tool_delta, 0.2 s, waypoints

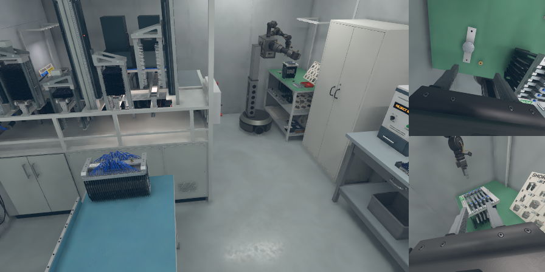R 1338 870 3736, 21 30 93, 98 0 -22, 42. L 1371 958 4242, 0 100 0, 11 0 -99, 80. Base. Camera 1252, 0 51 86, 100 1 0

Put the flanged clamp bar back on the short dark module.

R500500500 L504462546501500500500 B500500500
